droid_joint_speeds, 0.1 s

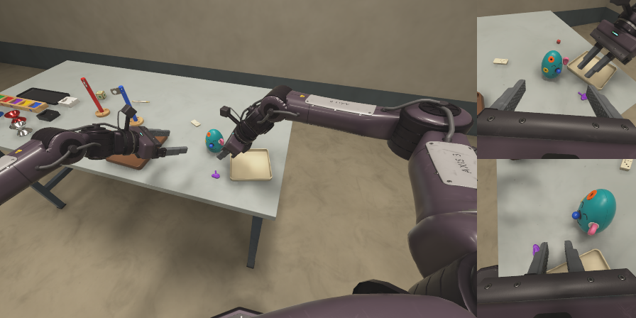R joints 85 45 -95 87 -47 4 -100, 621 -120 878, 34 47 -81, 79 -61 -2, 26. L joints 77 41 -85 82 -30 18 -111, 650 27 947, 35 -80 -49, -91 -41 3, 100. Torso joints 674. Camera 132 -24 1384, 65 -20 -74, -30 -95 0

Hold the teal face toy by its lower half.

[0.06, -0.04, 0.10, 0.05, -0.17, -0.43, 0.62, 0.76, -0.32, -0.56, -0.06, -0.46, 0.47, -0.35, -0.10, 0.09, 0.000]
